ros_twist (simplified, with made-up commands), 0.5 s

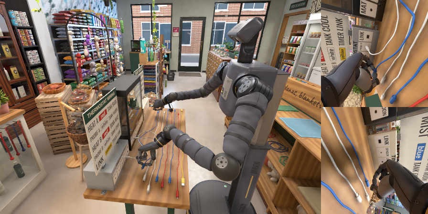R 554 -360 920, 14 -61 -78, 98 22 0, 0, tips 17 39 106, 19 51 107, 6 44 68, -10 41 61, -21 40 55. L 542 303 921, 13 62 -78, -98 22 0, 1, tips 18 -35 106, 18 -58 108, 7 -45 63, -10 -42 56, -22 -42 51. Base. Camera 388 901 1526, 10 -91 -41, -99 -11 0

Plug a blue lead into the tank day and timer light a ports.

right_twist: {linear: {x: 0.005, y: -0.048, z: -0.024}, angular: {x: 0.02, y: 0.00, z: -0.40}}
right_gripper: {position: 0.009}
right_thumb: {thumb_x: 0.000, thumb_y: -0.014, thumb_z: 0.001}
right_index: {index_x: -0.002, index_y: 0.020, index_z: 0.002}
right_middle: {middle_x: 0.000, middle_y: 0.002, middle_z: 0.010}
right_ring: {ring_x: -0.002, ring_y: -0.002, ring_z: 0.008}
right_little: {little_x: 0.000, little_y: -0.002, little_z: 0.006}
left_twist: {linear: {x: 0.000, y: 0.000, z: 0.000}, angular: {x: 0.00, y: 0.00, z: 0.00}}
left_gripper: {position: 0.000}
left_thumb: {thumb_x: 0.000, thumb_y: 0.000, thumb_z: 0.000}
left_index: {index_x: 0.000, index_y: 0.000, index_z: 0.000}
left_middle: {middle_x: 0.000, middle_y: 0.000, middle_z: 0.000}
left_ring: {ring_x: 0.000, ring_y: 0.000, ring_z: 0.000}
left_little: {little_x: 0.000, little_y: 0.000, little_z: 0.000}
cmd_vel: {linear: {x: 0.000, y: 0.000}, angular: {z: 0.000}}
